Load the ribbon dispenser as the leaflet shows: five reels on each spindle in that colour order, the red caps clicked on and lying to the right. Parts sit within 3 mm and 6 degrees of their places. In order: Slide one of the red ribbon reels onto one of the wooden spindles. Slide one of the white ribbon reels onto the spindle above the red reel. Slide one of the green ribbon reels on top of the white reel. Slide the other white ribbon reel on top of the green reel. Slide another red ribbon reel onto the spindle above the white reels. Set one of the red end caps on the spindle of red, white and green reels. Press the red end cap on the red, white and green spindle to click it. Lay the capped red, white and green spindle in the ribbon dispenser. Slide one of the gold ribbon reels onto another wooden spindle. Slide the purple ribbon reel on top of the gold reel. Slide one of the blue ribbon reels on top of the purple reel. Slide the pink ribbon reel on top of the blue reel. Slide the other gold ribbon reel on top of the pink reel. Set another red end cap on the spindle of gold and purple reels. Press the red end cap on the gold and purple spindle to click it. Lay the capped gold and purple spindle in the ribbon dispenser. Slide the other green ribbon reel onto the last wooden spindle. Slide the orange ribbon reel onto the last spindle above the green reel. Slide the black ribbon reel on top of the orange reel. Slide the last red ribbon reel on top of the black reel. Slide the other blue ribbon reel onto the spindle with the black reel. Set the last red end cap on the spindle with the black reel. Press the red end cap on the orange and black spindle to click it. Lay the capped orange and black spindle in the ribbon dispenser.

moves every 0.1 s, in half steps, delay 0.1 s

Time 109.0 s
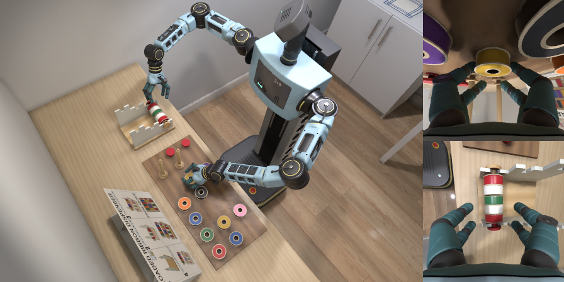C559 R444792490501591459423475442066t519459631i519541631m481541631r481458631e496733569 L486820397439577519469500405050t519532631i519466631m481485627r481515627e584741367

L502456501t500479495i500531491m500501500r500498500
L501420502500502500500t500483497i500525494m500495503r500505503e507456490
L499390504t500487498i500520496m500491504r500510504e511444489
Re498500499 L496374509t500490499i500516498m500488505r500512505e511436489
Re498502501 L494370514500504500500t500491499i500513498m500488504r500512504e509440493
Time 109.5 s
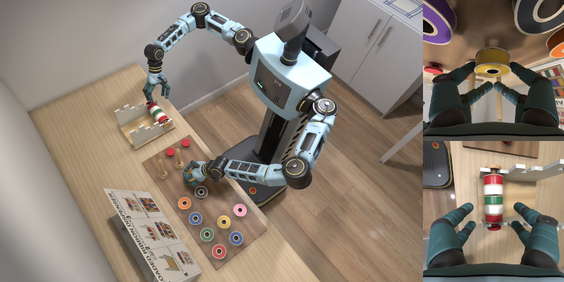C559 R444792490501591459423475442066t519459631i519541631m481541631r481458631e496732569 L486810397439577520469500405050t519532631i519466631m481490626r481509626e586735366

L490384517500506500500e502448499
L490404517t500488498i500518497m500499500r500501500
L487422522502506499500t500485497i500523495m500507498r500493498
L483428530t500483496i500527493m500512496r500489496
L471430543502506499500t500483496
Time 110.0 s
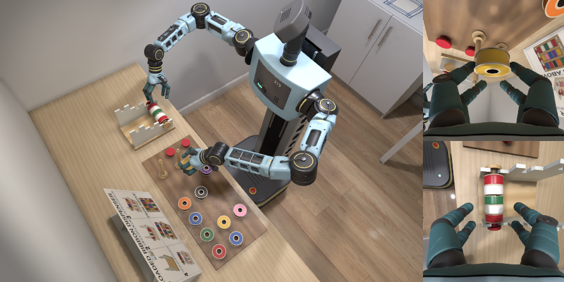C559 R444792490501591459423475442066t519459631i519541631m481541631r481458631e496733569 L483787400440577521466499406050t519532631i519465631m481481629r481518629e587725365

L456430564t500484497i500525494m500504499r500496498
L448442575t500487498i500521496m500497501r500503501
L451458572t500489499i500518497m500492503r500507503
L465474551t500491499i500515497m500491503r500509503
L483488528t500491499i500514498m500492502r500508502
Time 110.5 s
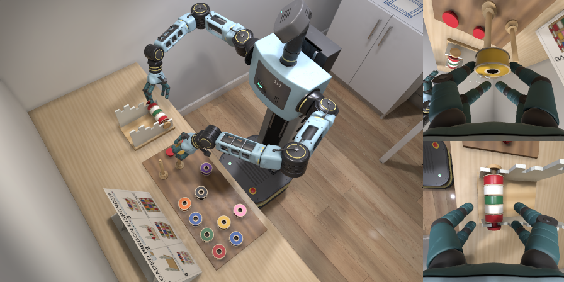C559 R444792490501591459423475442066t519459631i519541631m481541631r481458631e496733569 L475775412441577523464500407050t519532631i519465631m481487627r481513627e578720371

L494494510501500502500
L503498503t500489498i500517497m500499500r500501500
Lt500486497i500522495m500506498r500494498
Lt500483496i500526494m500510497r500490497
Lm500510497r500490497
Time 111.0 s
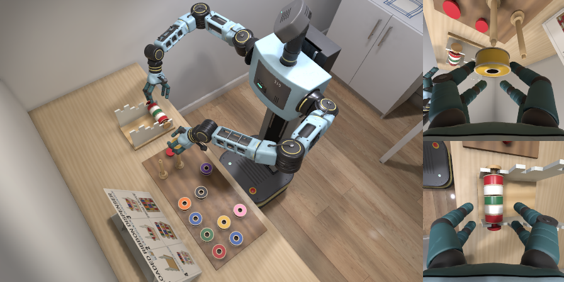C559 R445792490501591459423475442066t519459631i519541631m481541631r481458631e496733569 L472774416440577524464500407050t519532631i519465631m481481629r481519629e575719373

Lt500485497i500525495m500505499r500495499
Lt500487498i500522496m500499501r500501501
Lt500489498i500518496m500493502r500507502
Lt500491499i500515498m500490503r500510503
L502498499t500493499i500513498m500490502r500510502
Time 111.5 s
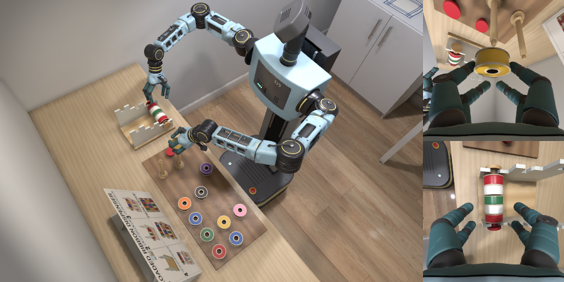C559 R444792490501591459423475442066t519459631i519541631m481541631r481458631e496733569 L472774416440577524464500407050t519532631i519465631m481486628r481514628e575719373

L502502499t500492499m500494502r500506502
L501518498t500489498i500518497m500501500r500499500
L501536496499500498500t500485497i500524495m500509498r500491498
L501548496t500483496i500527493m500512496r500488496
L501552498i500526494r500491497
